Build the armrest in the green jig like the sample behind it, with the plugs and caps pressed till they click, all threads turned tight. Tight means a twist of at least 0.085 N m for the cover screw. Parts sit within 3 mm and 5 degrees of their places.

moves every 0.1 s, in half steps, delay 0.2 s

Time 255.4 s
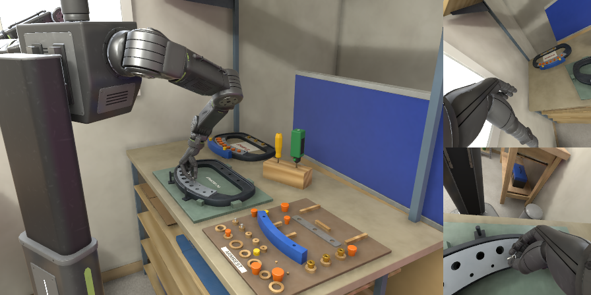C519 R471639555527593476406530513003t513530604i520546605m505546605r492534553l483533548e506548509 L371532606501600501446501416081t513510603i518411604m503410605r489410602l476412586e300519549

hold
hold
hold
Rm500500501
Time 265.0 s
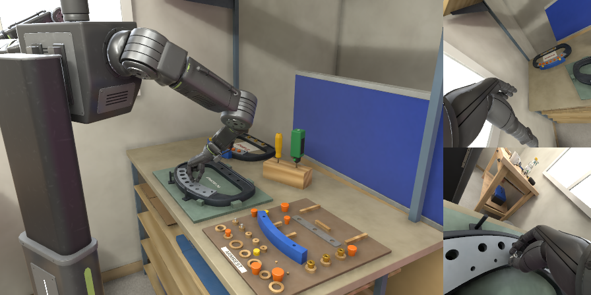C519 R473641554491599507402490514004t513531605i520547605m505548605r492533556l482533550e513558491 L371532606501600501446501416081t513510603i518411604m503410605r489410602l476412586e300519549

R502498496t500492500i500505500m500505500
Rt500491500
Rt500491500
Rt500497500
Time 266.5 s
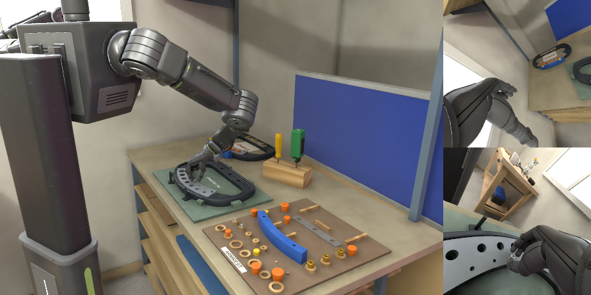C519 R474639554491599508402490514014t513526605i520552605m505552605r492533556l482533550e514557490 L371532606501600501446501416081t513510603i518411604m503410605r489410602l476412586e300519549

R500460498
R500472496
hold
hold
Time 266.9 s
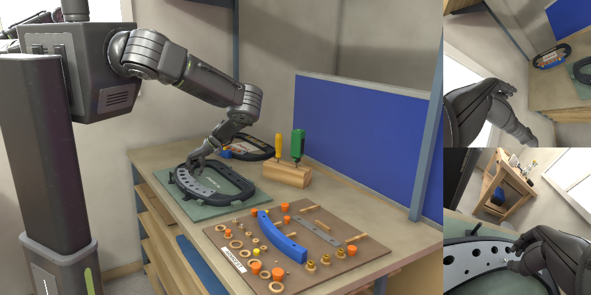C519 R474633554492599508402490514014t513526605i520552605m505552605r492533556l482533550e517553489 L371532606501600501446501416081t513510603i518411604m503410605r489410602l476412586e300520549

hold
hold
R513494478498500498500t500499500i500501500m500501500
R524490457496500494500
R541486429492500490500
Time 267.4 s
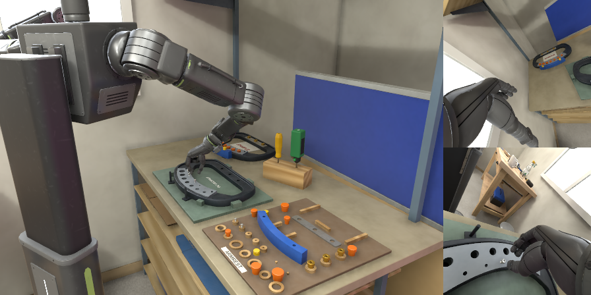C519 R474632553492599507401491515015t513525605i520553605m505553605r492533556l482533550e518553489 L371532606501600500446501416081t513510603i518411604m503410605r489410602l476412586e300520549

R553482408490500488500e546456440
R562482392490502488500e549452424
R569484380490502490500e545454412
R571488377e540460399
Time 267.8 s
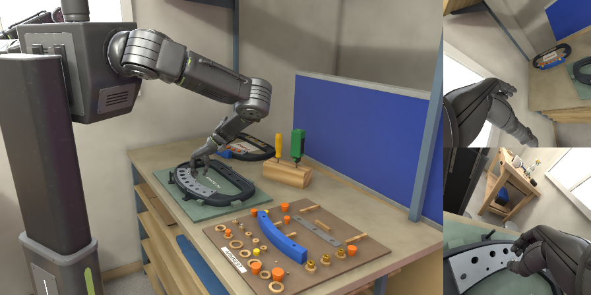C519 R481630542497600503401497515016t512525605i520553605m505553605r492533556l482533550e525547480 L371532606501600501446501416081t513510603i518411604m503410605r489410602l476412586e300519549

R573490375e532466391
R573494375e524468389
R573498375498502500500e516468391
R573504373
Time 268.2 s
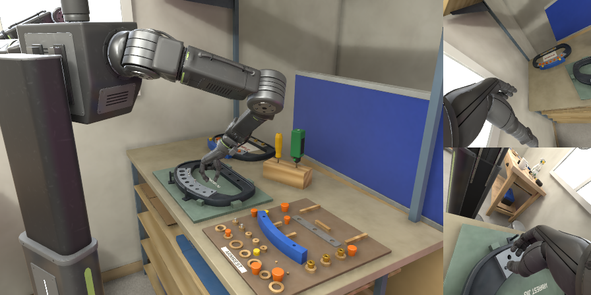C519 R492628523500600501401500516016t512525605i520553605m505553605r492533556l482533550e530541464 L371532606501600500446501416081t513510603i518411604m503410605r489410602l476412586e300520549

R573508373
R573512375
R573516377500502500500
R568520384
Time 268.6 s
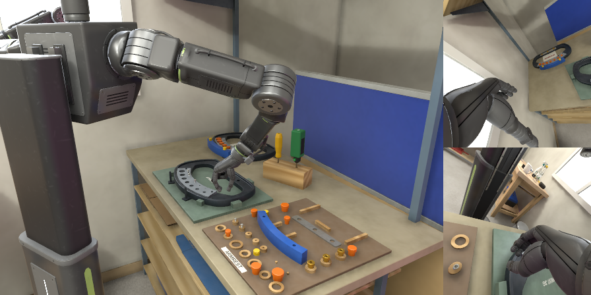C519 R505629502500600501401500517016t512525605i520553605m505553605r492533556l482533550e531537447 L371532606501600501446501416081t513510603i518411604m503410605r489410602l476412586e300519549

R560526396
R545534422
R528540449
R513532474
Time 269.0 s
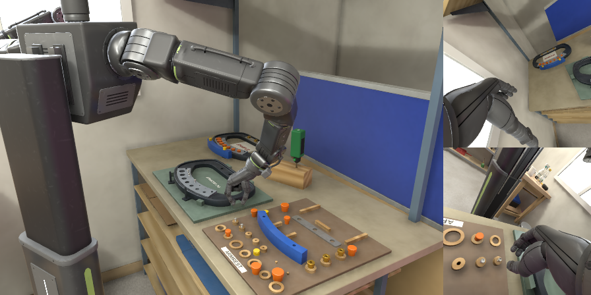C519 R514634487500600501402500518016t512525605i520553605m505553605r492533556l482533550e530535437 L371532605501600501446501416081t513510603i518411604m503410605r489410602l476412586e300519549

R504520490
hold
hold
hold
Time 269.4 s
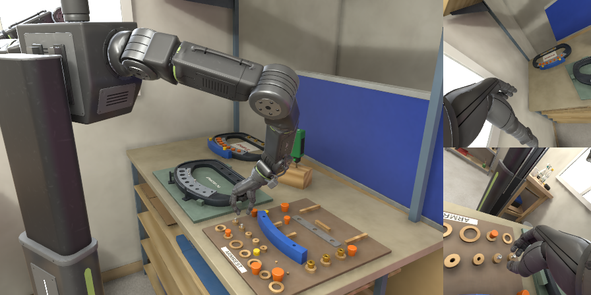C519 R515637485500600501402500518016t512525605i520553605m505553605r492533556l482533550e529536438 L371532606500600501446501416081t513510603i518411604m503410605r489410602l476412586e300519549

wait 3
R498498500
hold
R498498500
hold
hold
R496514492
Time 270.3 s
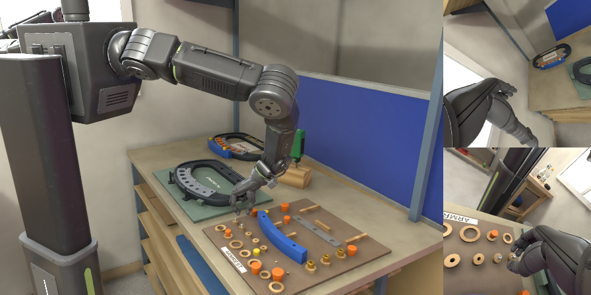C519 R515637485500600501402500518016t512525605i520553605m505553605r492533556l482533550e529536438 L371532606500600501446501416081t513510603i518411604m503410605r489410602l476412586e300519549

R495530484
R495538480
R495538482498502500500e499518516
R496534488
R496530492
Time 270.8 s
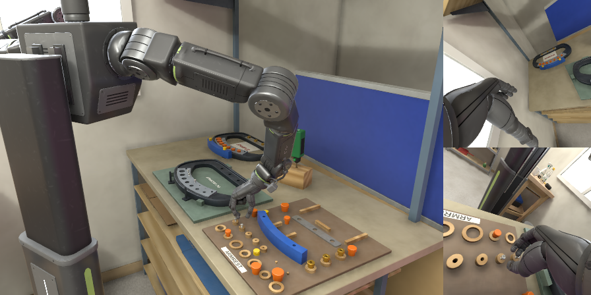C519 R515641483500600501402500518016t512525605i520553605m505553605r492533556l482533550e529539439 L371532606501600501446501416081t513510603i518411604m503410605r489410602l476412586e300519549

R498520496
hold
hold
hold
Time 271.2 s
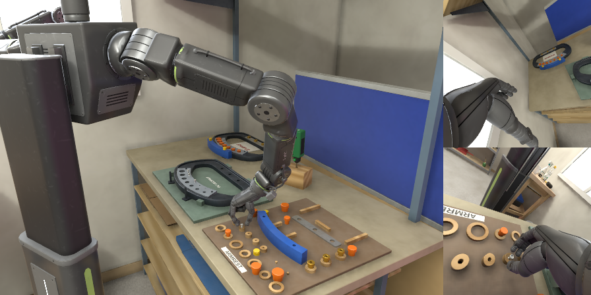C519 R514646482500600500402500518016t512525605i520553605m505553605r492533556l482533550e529541441 L371532606500600501446501416081t513510603i518411604m503410605r489410602l476412586e300519549

hold
Rt500505500i500495500m500495500
hold
Rt500505500i500495500m500495500
Rt500505500i500494500m500495500
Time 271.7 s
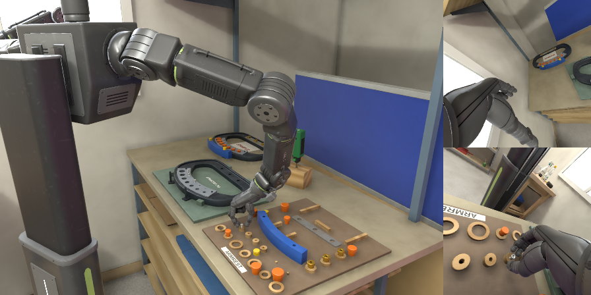C519 R514646482500600500402500518012t513527605i520551605m505551605r492533556l482533550e529541441 L371532606501600501446501416081t513510603i518411604m503410605r489410602l476412586e300520549

Rt500505500i500495500m500495500
Rt500505500i500494500m500495500
Rt500503499i499498499m500499499
Ri499498499r500500499l500500499
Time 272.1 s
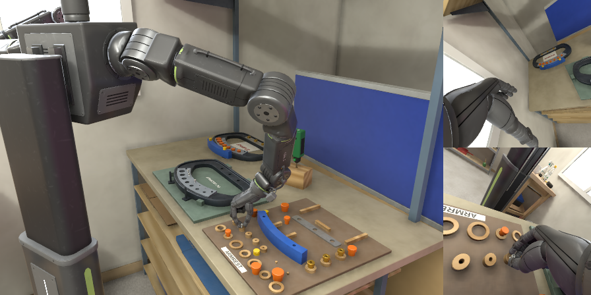C519 R514646482500600500402500518002t512531605i521546606m505545606r492533556l482533550e529541441 L371532606500600501446501416081t513510603i518411604m503410605r489410602l476412586e300519549

Ri499498498m500501499
Rt501503499i500500499r500501498
Ri500501499m500499500l501500499
R500500500
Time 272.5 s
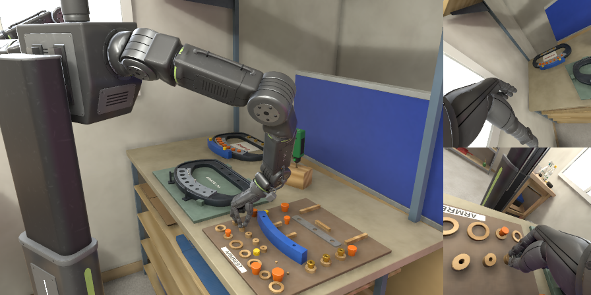C519 R514646482500600500402500518002t511530605i520544606m505546605r492534555l482533549e529541441 L371532606501600501446501416081t513510603i518411604m503410605r489410602l476412586e300520549

hold
hold
R500474500
R498448504
